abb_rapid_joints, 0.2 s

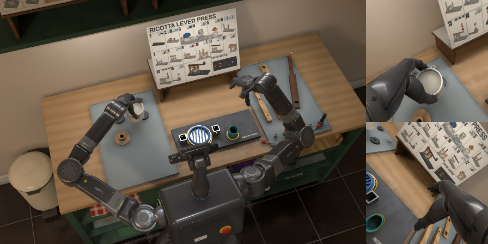R joints 77 66 -22 110 80 -99 18, 486 -358 182, 0 1 -100, 97 26 0, 96, tips 15 -12 123, 21 106 124, 4 106 125, -13 107 122, -28 104 102. L joints 116 43 -91 96 82 -58 59, 613 109 127, -3 -34 -94, -99 11 -1, 76, tips 15 -1 125, 24 -92 126, 7 -92 126, -10 -42 56, -22 -42 51. Torso joints 145. Base. Camera -415 263 1708, 48 -18 -86, -34 -94 1
T_ROB_R: MoveAbsJ [76.8,66.2,-22.4,109.5,80.4,-99.4,17.5], vmax, fine, tool0;
T_ROB_R: g_MoveTo 96.0;
T_ROB_R: Set_thumb [15.0,-12.1,123.1];
T_ROB_R: Set_index [21.1,105.7,124.2];
T_ROB_R: Set_middle [4.0,106.4,125.3];
T_ROB_R: Set_ring [-12.5,106.8,121.6];
T_ROB_R: Set_little [-28.2,104.4,102.2];
T_ROB_L: MoveAbsJ [116.0,42.9,-91.4,96.2,82.4,-58.4,58.5], vmax, fine, tool0;
T_ROB_L: g_MoveTo 75.6;
T_ROB_L: Set_thumb [14.6,-1.4,124.6];
T_ROB_L: Set_index [24.2,-91.6,125.5];
T_ROB_L: Set_middle [6.6,-92.3,125.5];
T_ROB_L: Set_ring [-10.3,-42.1,55.9];
T_ROB_L: Set_little [-21.9,-41.7,50.7];
Set_torso [145.4];
Set_base [0.0,0.0,0.0];

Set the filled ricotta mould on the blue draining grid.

T_ROB_R: MoveAbsJ [76.8,66.2,-22.4,109.6,80.5,-99.4,17.6], vmax, fine, tool0;
T_ROB_R: Set_thumb [14.9,-12.0,123.1];
T_ROB_R: Set_index [21.1,105.6,124.2];
T_ROB_R: Set_middle [3.9,106.3,125.3];
T_ROB_R: Set_ring [-12.6,106.7,121.6];
T_ROB_R: Set_little [-28.2,104.3,102.2];
T_ROB_L: MoveAbsJ [116.2,40.3,-89.7,100.0,85.3,-58.3,55.8], vmax, fine, tool0;
T_ROB_L: g_MoveTo 60.9;
T_ROB_L: Set_thumb [17.0,-32.4,122.5];
T_ROB_L: Set_index [22.8,-74.7,125.5];
T_ROB_L: Set_middle [6.4,-78.0,124.1];
T_ROB_L: Set_ring [-10.6,-42.3,55.8];
T_ROB_L: Set_little [-21.4,-41.7,50.5];
